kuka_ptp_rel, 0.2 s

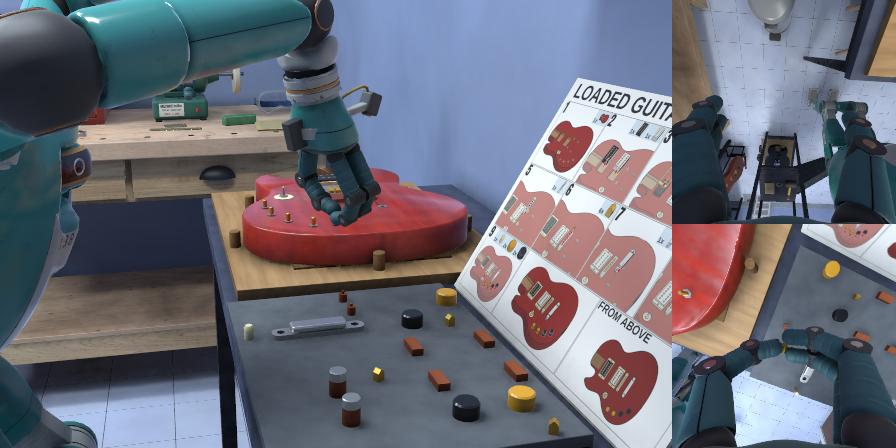R joints 97 99 -55 116 -78 82 -72, 482 -322 957, 21 10 -97, 44 -90 1, 1, tips 0 -11 130, 12 6 130, -12 9 132. L joints 112 121 -63 121 -63 102 -59, 341 417 1026, 0 0 -100, 0 -100 0, 126, tips 0 75 145, 12 -74 147, -12 -74 147. Torso joints 380. Base. Camera 287 -1158 1209, 21 93 -29, 98 -22 0

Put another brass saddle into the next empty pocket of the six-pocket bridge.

R: PTP_REL {A1 5.18, A2 -8.13, A3 -1.93, A4 -0.30, A5 -3.15, A6 3.44, A7 10.84}
R: GRIP(0.4)
L: PTP_REL {A1 0.03, A2 -0.03, A3 0.05, A4 0.01, A5 0.02, A6 0.05, A7 0.06}
